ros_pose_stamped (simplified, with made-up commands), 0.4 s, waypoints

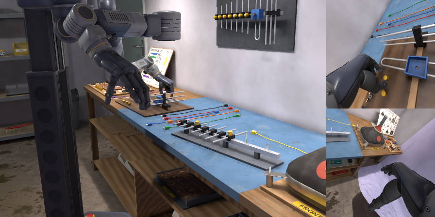R 291 -459 264, 0 0 -100, 94 -34 0, 96, tips 15 -12 123, 21 106 124, 4 106 125, -13 107 122, -28 104 102. L 310 607 45, 5 -1 -100, -98 20 -5, 14, tips 15 -27 125, 15 -68 126, 6 -43 74, -10 -40 66, -22 -39 60. Base. Camera 464 -1270 452, -9 97 -24, 100 9 -4
right_pose: {position: {x: 0.2911, y: -0.4590, z: 0.2643}, orientation: {x: -0.818, y: -0.575, z: 0.001, w: 0.002}}
right_gripper: {position: 0.0960}
right_thumb: {thumb_x: 0.0150, thumb_y: -0.0120, thumb_z: 0.1231}
right_index: {index_x: 0.0211, index_y: 0.1057, index_z: 0.1242}
right_middle: {middle_x: 0.0040, middle_y: 0.1063, middle_z: 0.1253}
right_ring: {ring_x: -0.0125, ring_y: 0.1067, ring_z: 0.1216}
right_little: {little_x: -0.0281, little_y: 0.1044, little_z: 0.1022}
left_pose: {position: {x: 0.3105, y: 0.6068, z: 0.0453}, orientation: {x: -0.631, y: 0.775, z: -0.018, w: 0.016}}
left_gripper: {position: 0.0140}
left_thumb: {thumb_x: 0.0151, thumb_y: -0.0267, thumb_z: 0.1245}
left_index: {index_x: 0.0152, index_y: -0.0680, index_z: 0.1257}
left_middle: {middle_x: 0.0062, middle_y: -0.0433, middle_z: 0.0741}
left_ring: {ring_x: -0.0099, ring_y: -0.0400, ring_z: 0.0658}
left_little: {little_x: -0.0217, little_y: -0.0390, little_z: 0.0598}
base: {forward: 0.0000, left: 0.0000, turn_left: 0.000}

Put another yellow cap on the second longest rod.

right_pose: {position: {x: 0.2911, y: -0.4591, z: 0.2642}, orientation: {x: -0.818, y: -0.575, z: 0.000, w: 0.002}}
left_pose: {position: {x: 0.3108, y: 0.6069, z: 0.0251}, orientation: {x: -0.631, y: 0.775, z: -0.019, w: 0.016}}
left_gripper: {position: 0.0142}
left_thumb: {thumb_x: 0.0151, thumb_y: -0.0261, thumb_z: 0.1245}
left_index: {index_x: 0.0147, index_y: -0.0678, index_z: 0.1256}
left_middle: {middle_x: 0.0063, middle_y: -0.0438, middle_z: 0.0735}
left_ring: {ring_x: -0.0099, ring_y: -0.0400, ring_z: 0.0657}
left_little: {little_x: -0.0215, little_y: -0.0390, little_z: 0.0598}
